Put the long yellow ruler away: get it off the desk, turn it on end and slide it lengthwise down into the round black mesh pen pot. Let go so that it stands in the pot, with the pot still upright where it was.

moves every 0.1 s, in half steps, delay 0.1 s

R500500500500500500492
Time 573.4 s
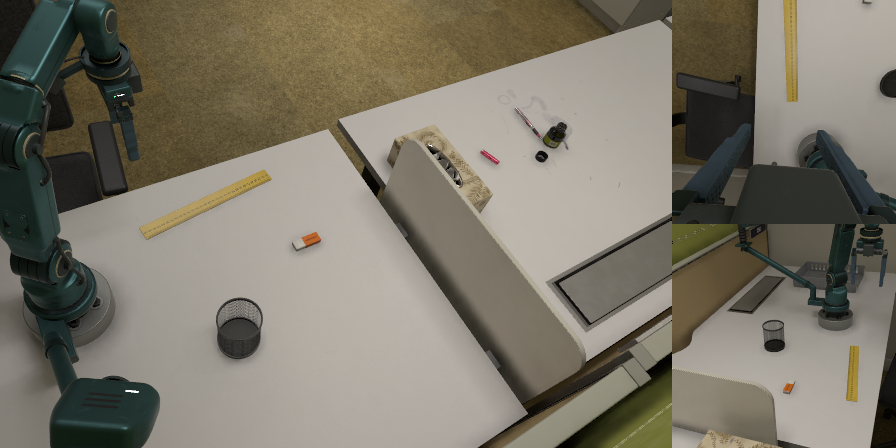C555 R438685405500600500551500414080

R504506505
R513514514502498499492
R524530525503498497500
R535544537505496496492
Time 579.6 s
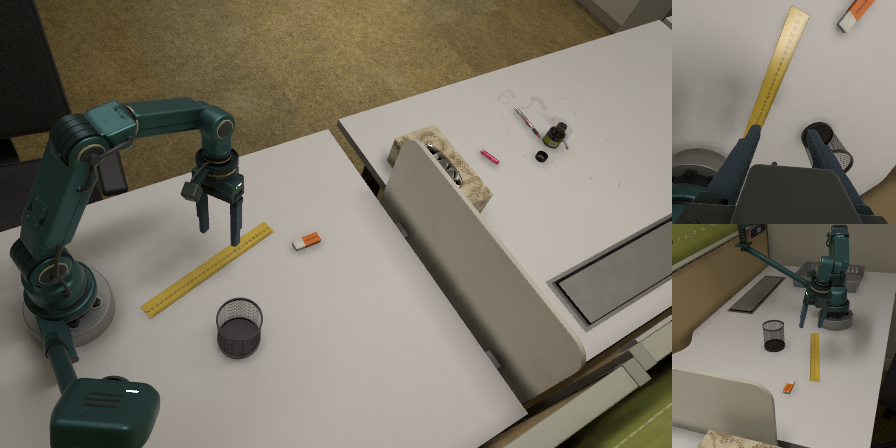C555 R480720382504598480587487453056

R492560517533526497500
R494562516531528496500
R497566512526528495500
R499568509522524495500
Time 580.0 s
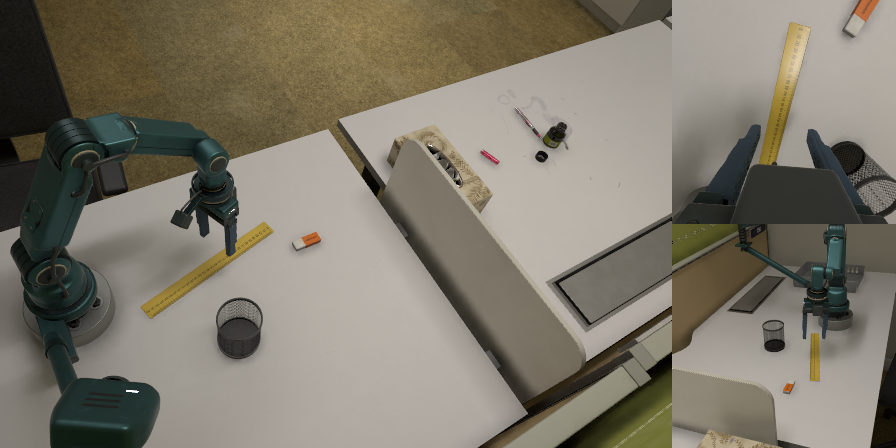C555 R479730384504600497579495439056

R501568506515518496500
R502562504512512497500
R501552502
R500540500
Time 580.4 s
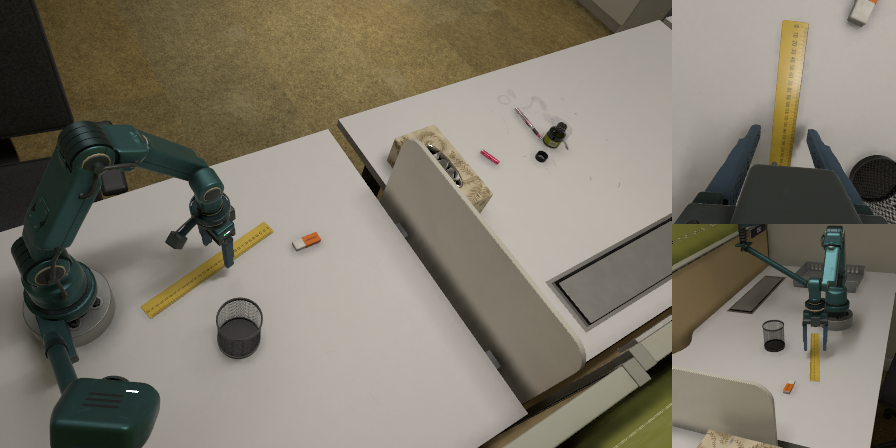C555 R479742385506600506572500431056

R500524500
hold
hold
hold
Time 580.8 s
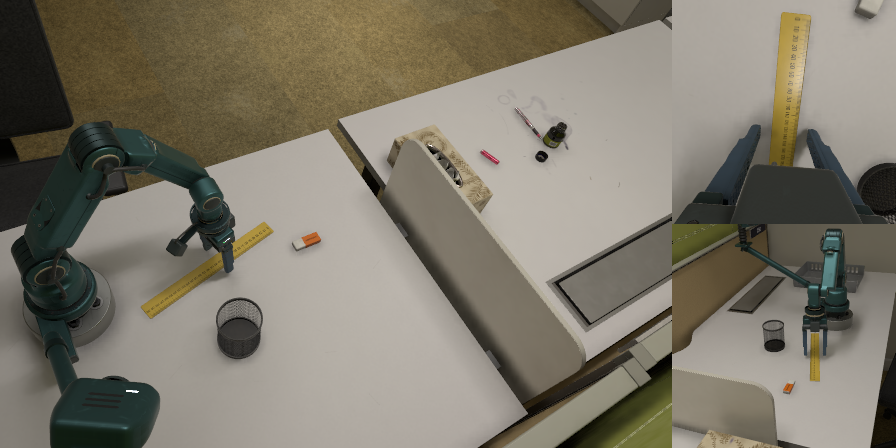C555 R479746385506600506572500431056

R500510500
R499520498
R499522498
R499516498
R500508500
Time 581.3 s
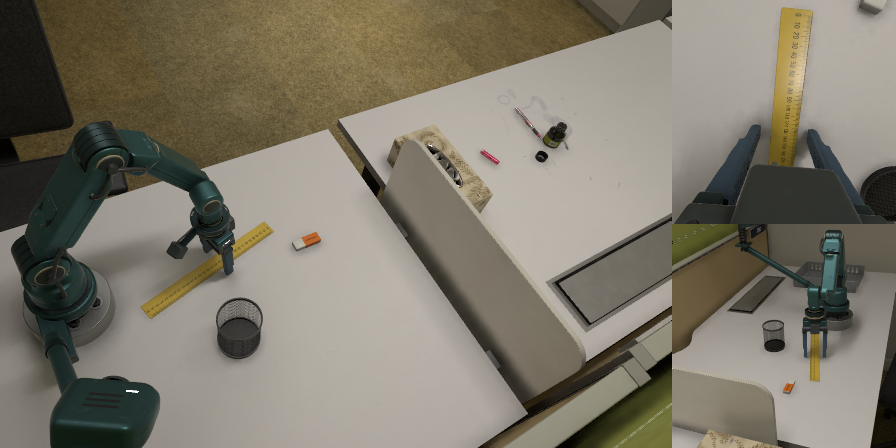C555 R479748385506600506572500431056

R500504500
R500504500500500500460
R500504500500500500460
R500504500500500500460
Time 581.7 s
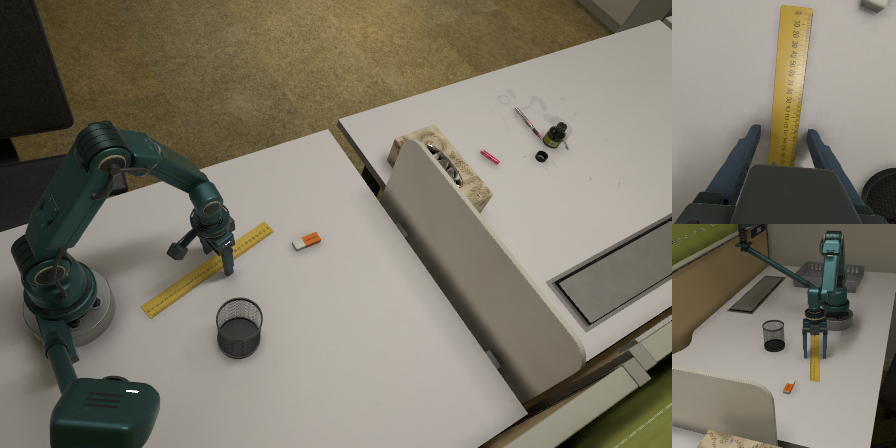C555 R479749385506600506572500431047

R500504500500500500490
R500498500500500500490
R500490500500500500490
R500474496496496502500
R502458490493492503500
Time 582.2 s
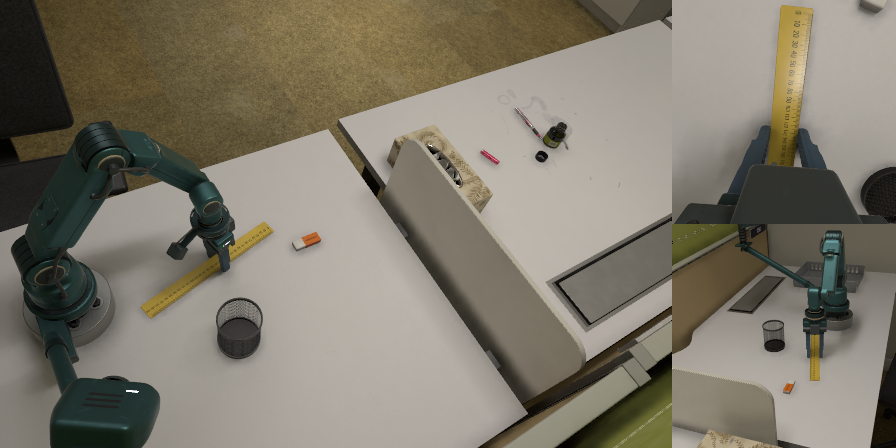C555 R479748385506600506572500431033

R504444479486486504500
R507434466480480504500
R509430455473474507500
R511428450469472509500
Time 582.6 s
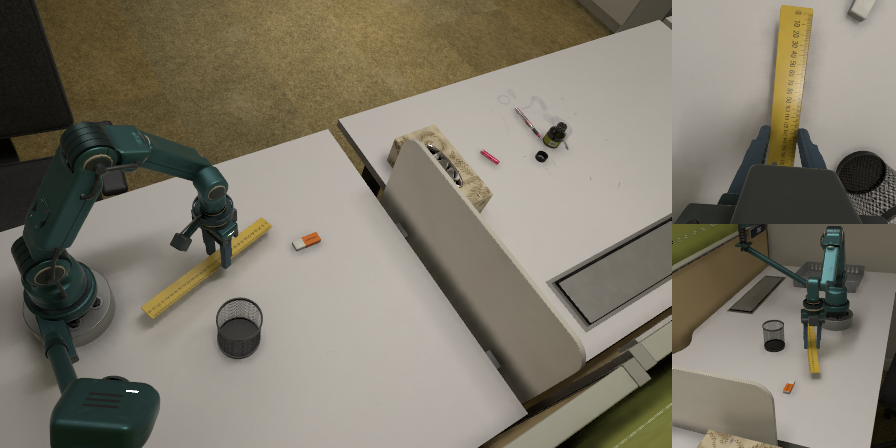C555 R480738381504600498578496438033

R511428445465472509500
R511428445465472509500
R511428445463472509500
R512428447461474510500
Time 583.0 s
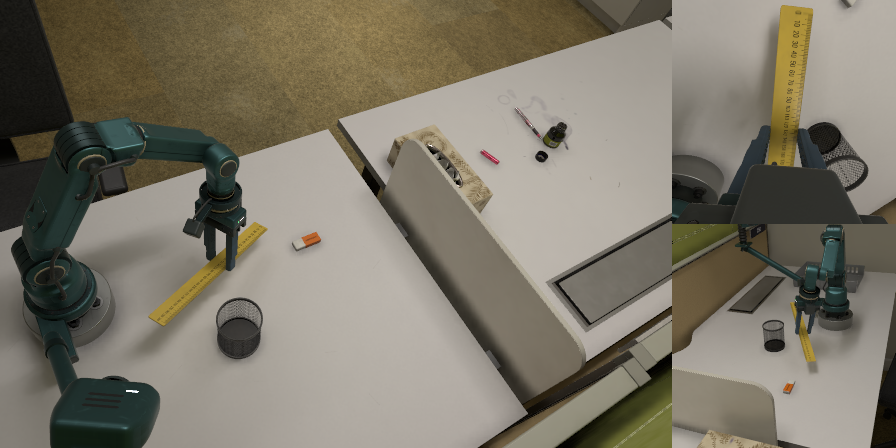C555 R482724370501597474589488457033

R510426448460476508500
R510424448460478508500
R511424450461478510500
R512426451459478511500
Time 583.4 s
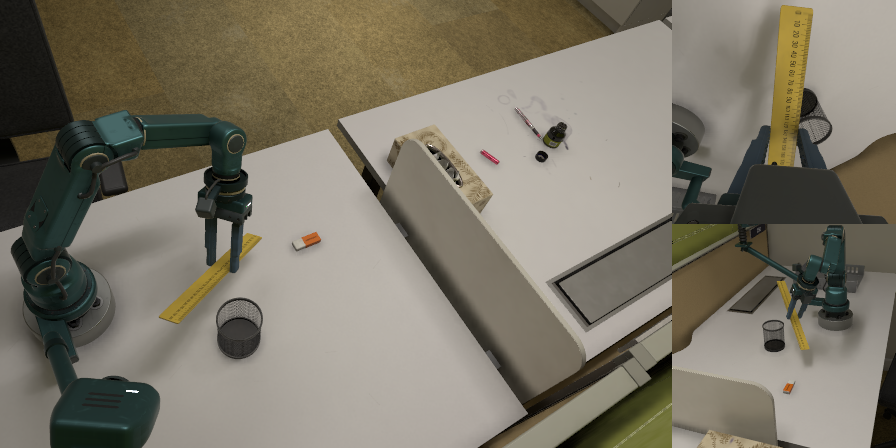C555 R484712362501589455595484471033

R512428451459480511500
R513432453458482509500
R514436452459482511500
R517442454457484512500
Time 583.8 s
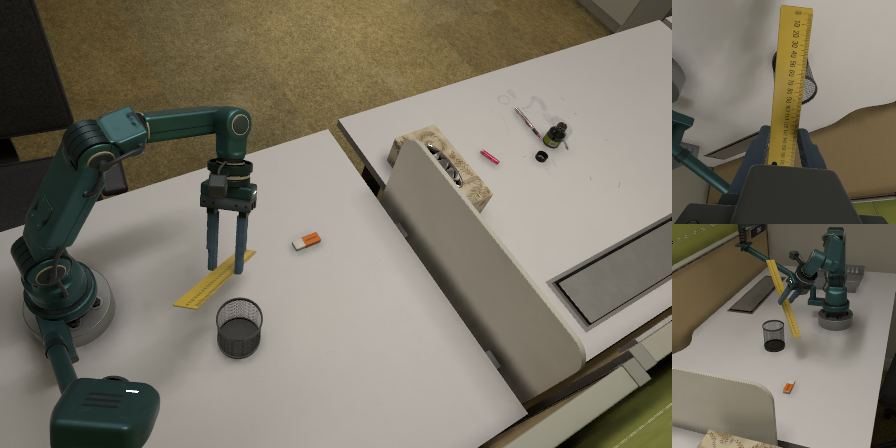C555 R487698353504573432598485489033

R518446455457486512500
R518450455455488513500
R519456457455488513500
R521464458455490513500
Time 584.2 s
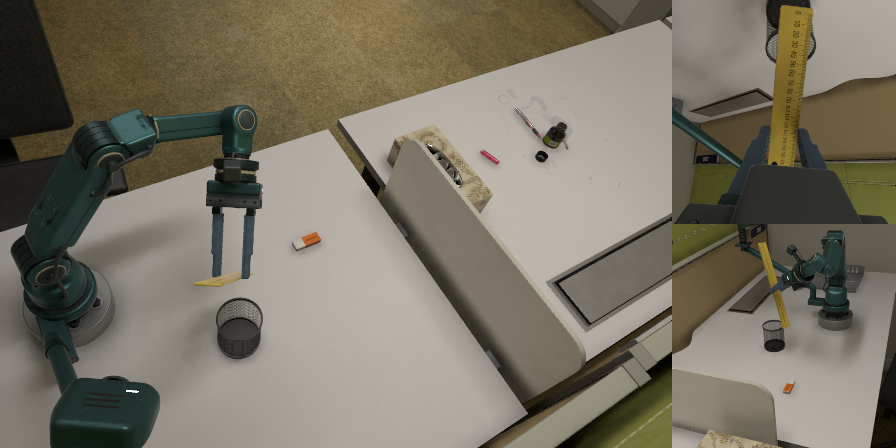C555 R490690346505555417599490499033

R520472461459492511500
R518480466463492511500
R513486475471494508500
R510492483479496507500
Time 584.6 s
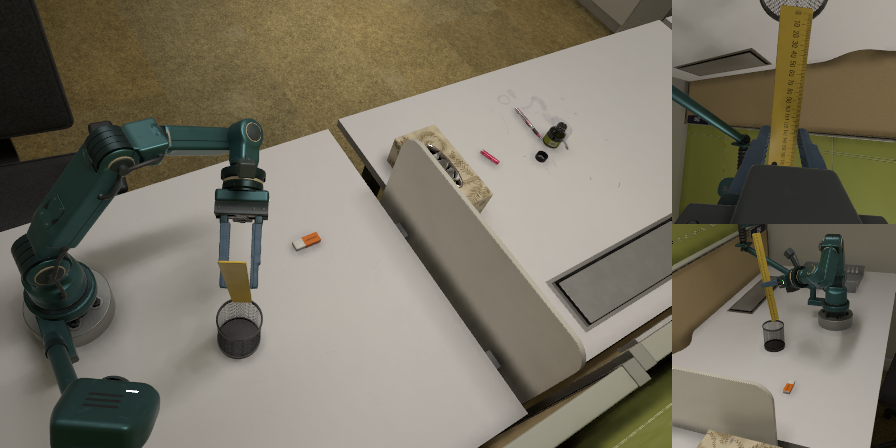C555 R494685339507532405600498507033

R506496489486498504500
R504498494493498503500
hold
hold
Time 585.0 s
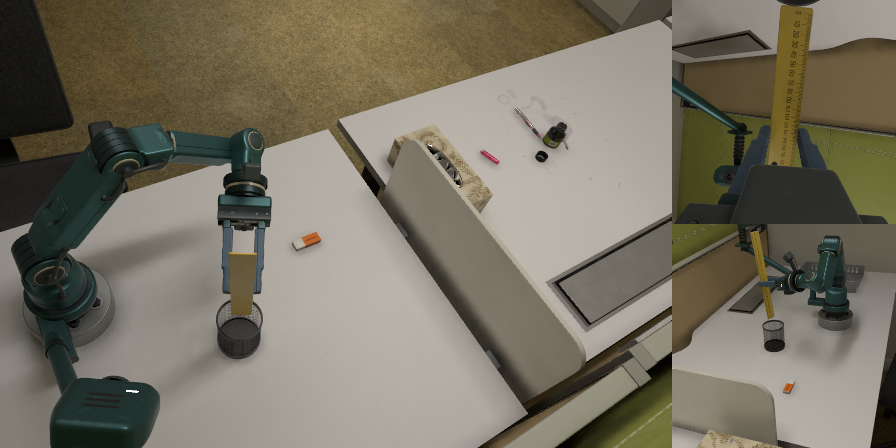C555 R495684337507526404600500508033

hold
R497518503
R497538503502500499500
R496566500508500499500
R497586493518500501500
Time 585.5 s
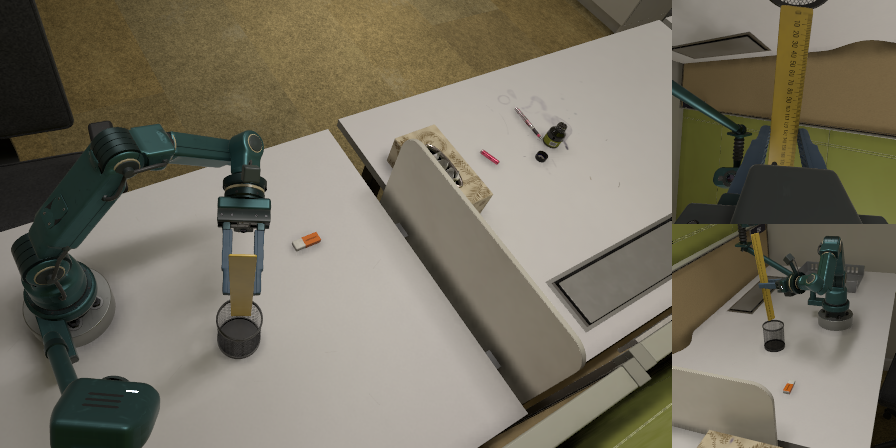C555 R494688338508526404600500508033

R496600485529502501500
R498604481536502502500
R499596483538500501500
R500584489536500502500
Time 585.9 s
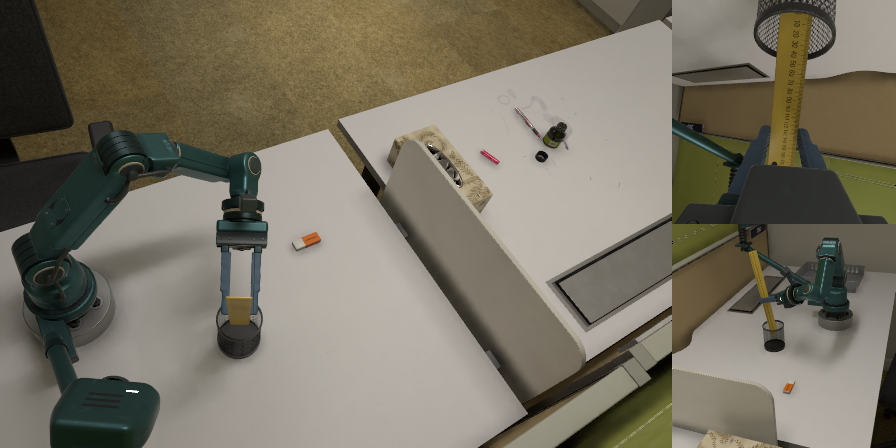C555 R494703335507539408600500507033

R499566494529500501500
R501548497520500500500
R500532500513500501500
R500520500
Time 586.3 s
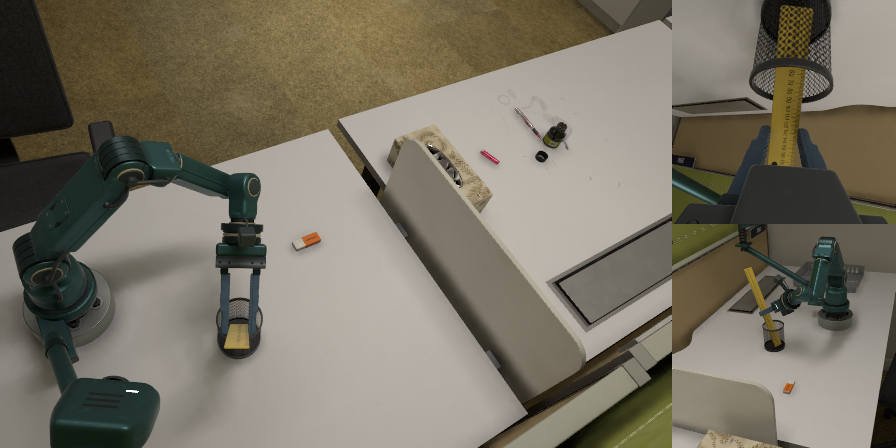C555 R494716334506555417600500507033

R500510500
R500504500
hold
hold
R500502500500500500519
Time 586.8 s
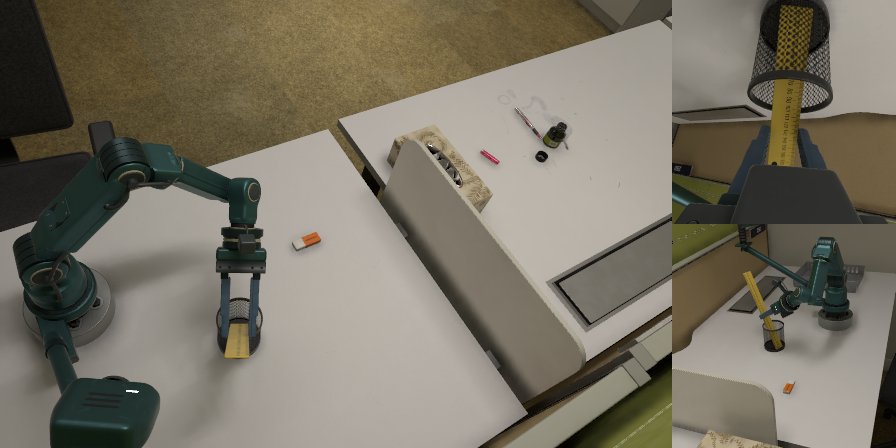C555 R494718334506558419600500507033

hold
hold
hold
R499494509500500500528
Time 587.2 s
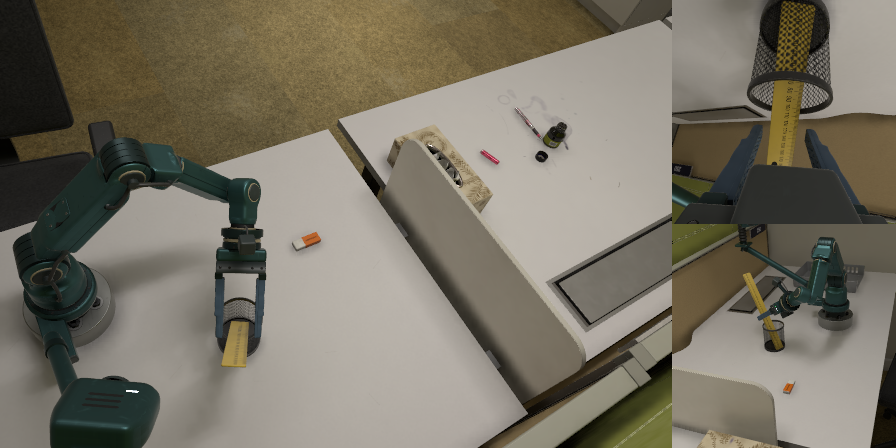C555 R494719334506558419600500507052

R498484520
R499464539
R499440559
R498430566
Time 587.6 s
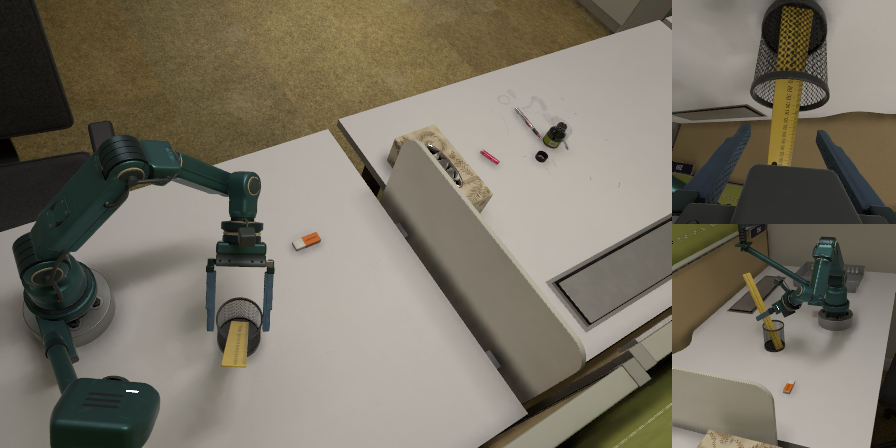C555 R494715338506558419600500507080

R497434558
R497452538
R498474520
R499490507
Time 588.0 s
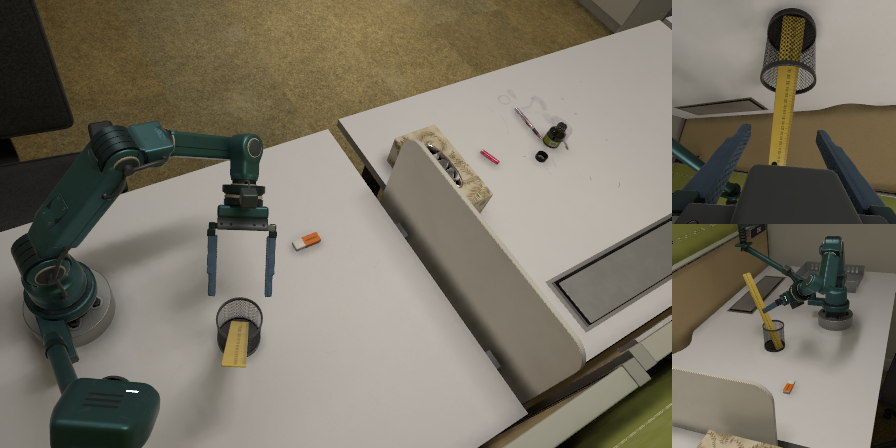C555 R493705347506558419600500507080

hold
hold
hold
hold
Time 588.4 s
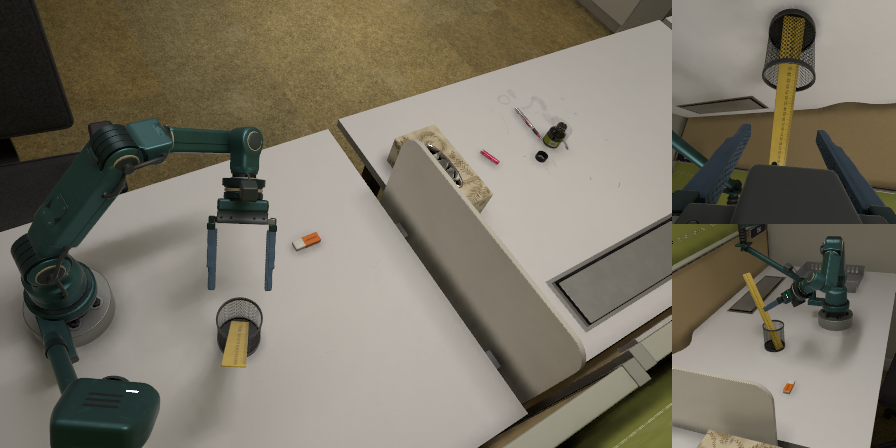C555 R493704348506558419600500507080

hold
hold
hold
hold
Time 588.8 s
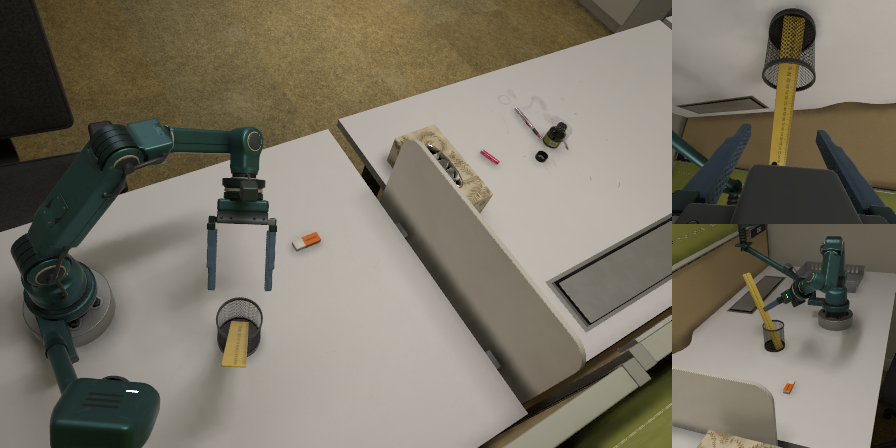C555 R493704348506558419600500507080

hold
hold
hold
hold
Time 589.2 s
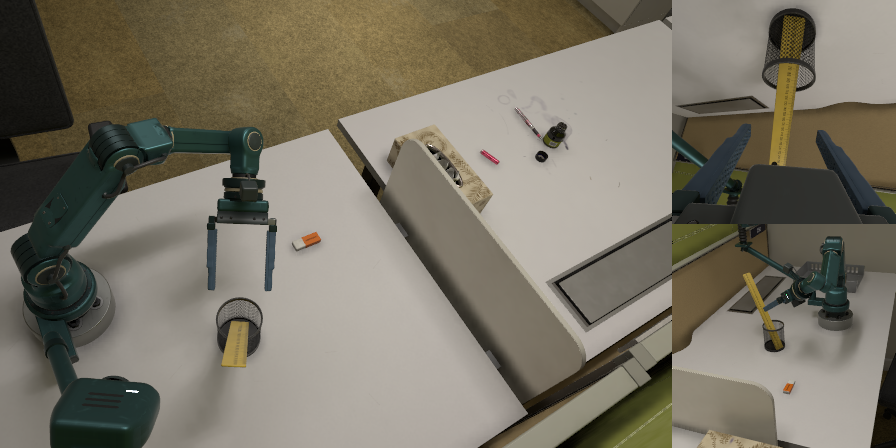C555 R493704348506558419600500507080

done
